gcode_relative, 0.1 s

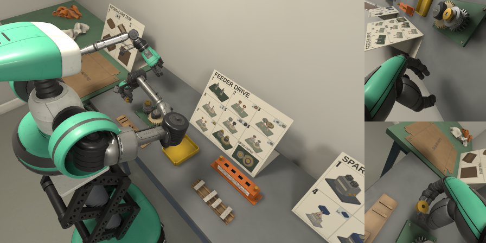R 341 184 99, 1 1 -100, -8 100 1, 21, tips 16 28 124, 23 64 126, 5 63 125, -10 42 56, -22 42 51. L 563 228 143, 43 0 -90, 16 98 8, 44, tips 15 -17 124, 24 -76 125, 7 -76 125, -10 -40 66, -22 -39 60. Base. Camera -30 -687 938, 43 51 -75, 76 -65 0

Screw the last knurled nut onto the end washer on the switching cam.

T1 G91 G1 X10.9 Y-21.8 Z0.9 A-0.2 B0.0 C0.8 S6.2
T2 G91 G1 X0.0 Y0.0 Z0.0 A0.0 B0.0 C0.0 S43.5
